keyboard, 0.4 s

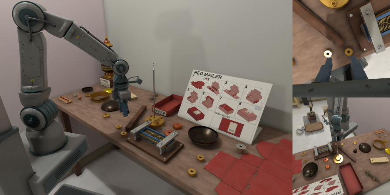R -122 412 776, 0 100 0, 45 0 -89, 39. Base. Camera 528, -1 40 92, 100 3 0

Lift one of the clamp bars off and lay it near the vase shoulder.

> d68 f3 s41 q16
